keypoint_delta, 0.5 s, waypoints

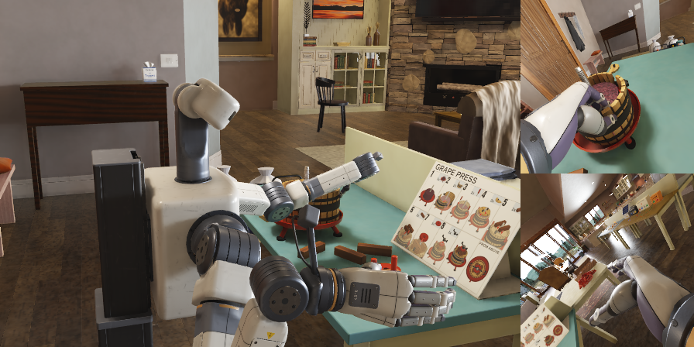R 230 361 768, 63 21 75, 77 -4 -63, 96, tips 15 -12 123, 21 106 124, 4 106 125, -13 107 122, -28 104 102. L 272 556 1850, 1 91 42, 71 29 -64, 2, tips 20 -38 123, 21 -57 126, 2 -52 124, -12 -50 122, -27 -60 108. Base. Camera 714, 0 25 97, 100 0 0

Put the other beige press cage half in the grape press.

R500500500 L498500501496498504503501498t491495498i500509497m502500500r501502499l500499501 B500500500
